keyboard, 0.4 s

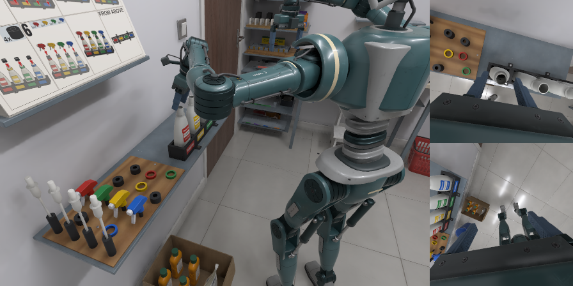R 289 256 1081, 0 100 0, 94 0 33, 110. L -125 395 834, -33 94 11, 34 1 94, 56. Base. Camera 611, 0 56 83, 100 -1 0

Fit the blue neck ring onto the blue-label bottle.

L> a25 r11 s65 q11 l1
